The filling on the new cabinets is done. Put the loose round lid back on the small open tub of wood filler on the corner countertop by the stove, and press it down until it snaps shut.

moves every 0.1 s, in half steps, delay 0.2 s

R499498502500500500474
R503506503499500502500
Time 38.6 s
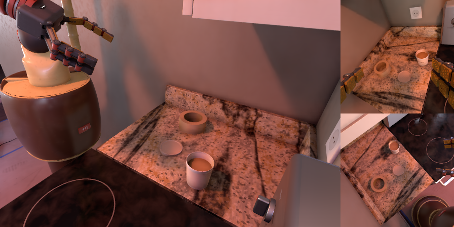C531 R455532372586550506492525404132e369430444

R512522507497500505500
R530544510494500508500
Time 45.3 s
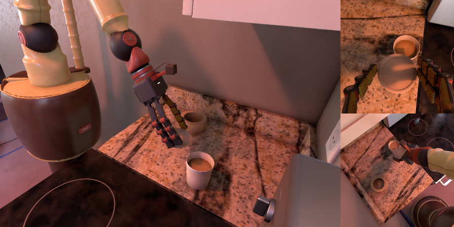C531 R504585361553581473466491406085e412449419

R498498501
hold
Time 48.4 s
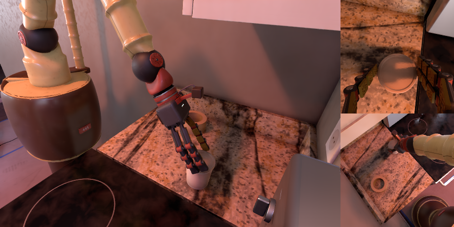C531 R520594347553581473466491406085e428459407

R495524504
R496524501
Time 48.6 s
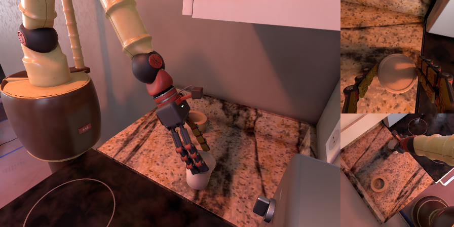C531 R520594347553580473466491406085e427459407

hold
hold
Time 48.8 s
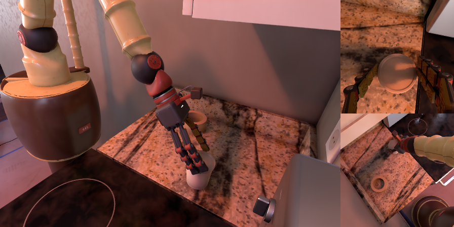C531 R519595347554580473466491406085e428460407

R497510503
R497498503
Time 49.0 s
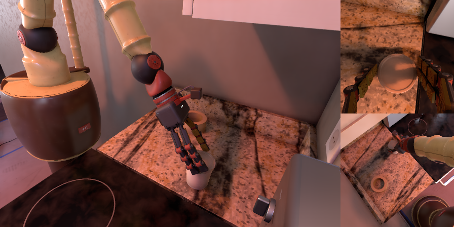C531 R519595347554580473466491406085e428460407

R495490504
R495482504
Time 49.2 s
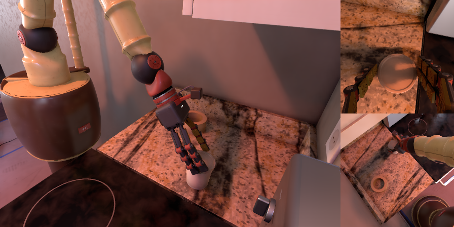C531 R520595347554580473466491406085e428460407

hold
hold
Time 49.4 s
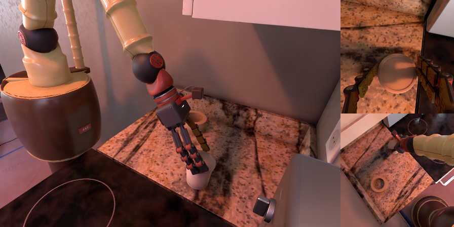C531 R520594347553581473466491406085e428459407

hold
hold
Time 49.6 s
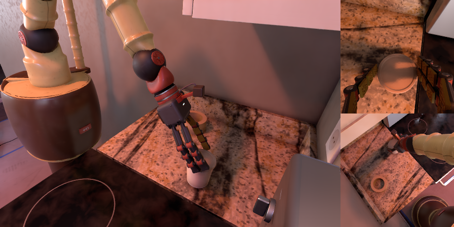C531 R520593347553581473466491406085e427457407

R496498501
hold
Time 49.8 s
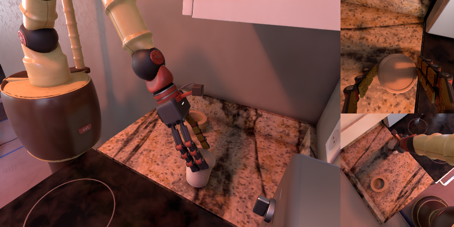C531 R519592347553581473466491406085e427457407

hold
R494504502
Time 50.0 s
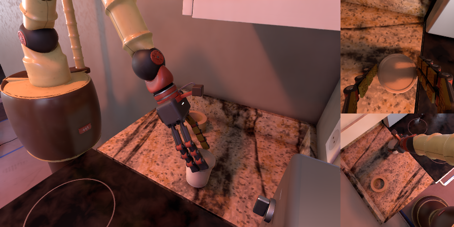C531 R520593347553581473466491406085e427457407

R496508501
R495510504
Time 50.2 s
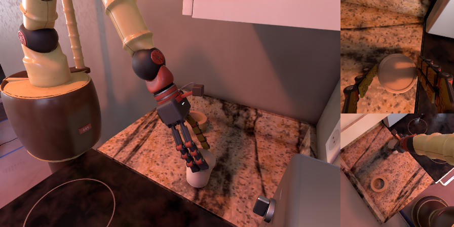C531 R520593347553581473466491406085e427457407

R497506503499500498512
hold
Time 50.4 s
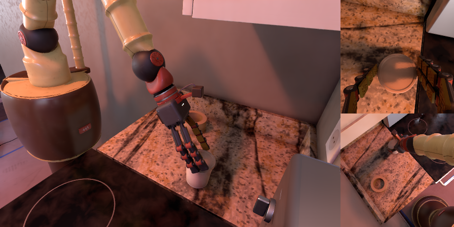C531 R519594347553581473466491406085e427458407

hold
hold
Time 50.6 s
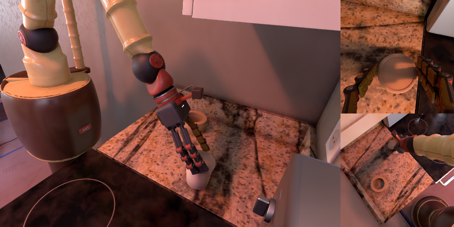C531 R520594347553581473466491406085e427459407

hold
hold
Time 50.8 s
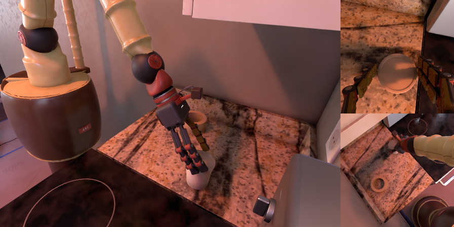C531 R520595347553580473466491406090e427459407

R494498502
R487488506
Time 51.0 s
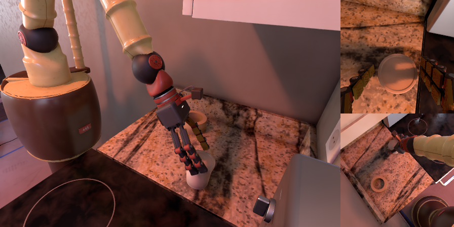C531 R520595347553580473466491406097e427459407

R478474511500500500517
R462458521
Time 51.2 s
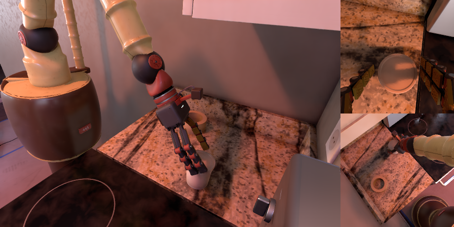C531 R519595347553580473466491406097e427459407

R445452533
R428456548
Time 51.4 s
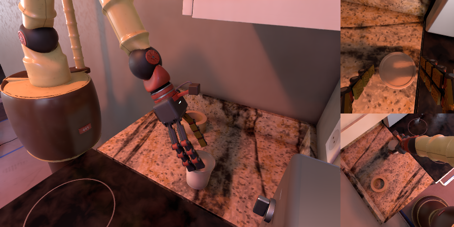C531 R517591348553580473466491406097e425457408

R421464556
R419472559
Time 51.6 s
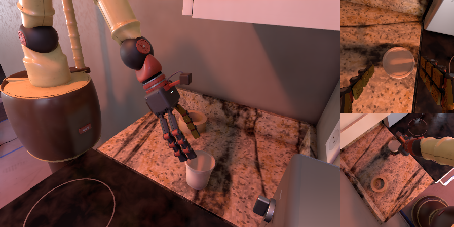C531 R511586352553580473466491406099e420452412

R426476553
R443484541
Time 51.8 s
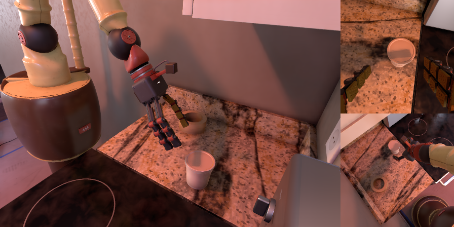C531 R502582358553580473466491406113e412447418

R464490527
R483498513
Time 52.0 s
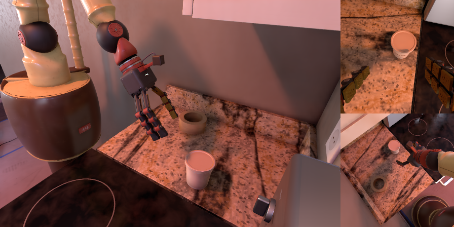C531 R494579364554580473466491406114e405444423

hold
hold
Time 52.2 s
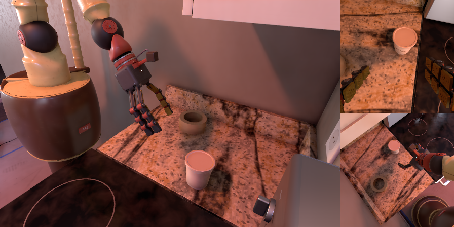C531 R492578366553580473466491406114e402443426

hold
hold
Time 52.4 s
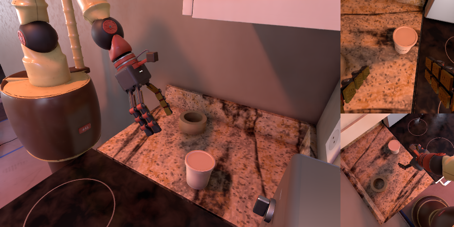C531 R492579366553580473466491406114e402443426

hold
hold
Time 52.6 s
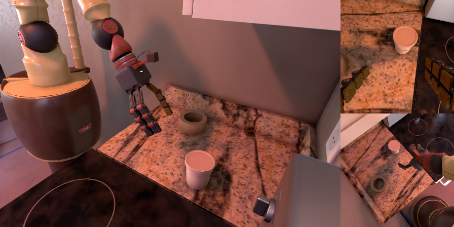C531 R492579366553580473466491406114e402442426

hold
hold
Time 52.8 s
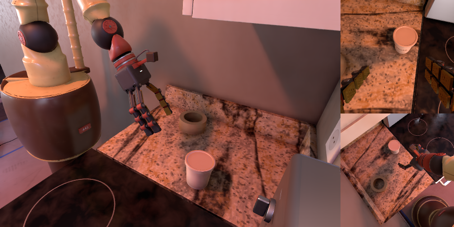C531 R492579366553580473466491406114e401442426

hold
hold
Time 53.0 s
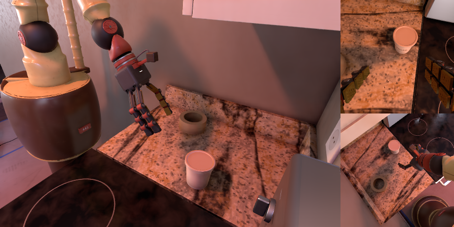C531 R492579366553580473466491406114e402442426

hold
hold
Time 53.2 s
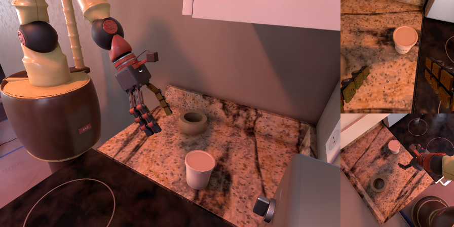C531 R492579366553580473466491406114e402442426

hold
hold
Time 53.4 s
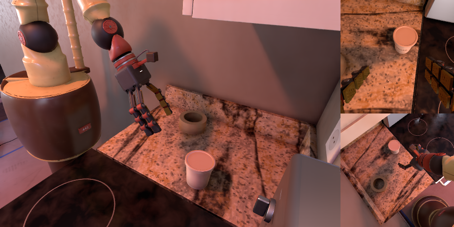C531 R492579366553580473466491406114e402442426

hold
hold
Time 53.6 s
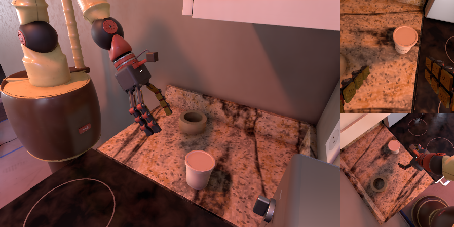C531 R492579366553580473466491406114e402442426

done
